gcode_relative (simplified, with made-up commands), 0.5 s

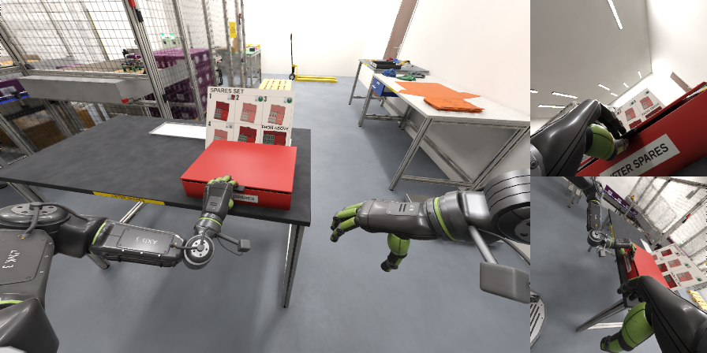R 343 -119 154, 3 8 -100, 43 90 9, 82, tips 15 -1 124, 21 95 126, 4 95 125, -12 96 122, -28 96 106. L 529 208 91, 90 2 -44, -44 -1 -90, 4, tips 15 -34 125, 21 -54 125, 4 -53 124, -12 -53 122, -28 -61 109. Base. Head 12 38. Camera 106 18 492, 77 16 -62, 21 -98 0

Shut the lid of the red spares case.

T1 G91 G1 X-0.3 Y0.2 Z0.1
T2 G91 G1 X-0.7 Y0.5 Z-9.5 A0.0 B0.0 C0.0 S0.0
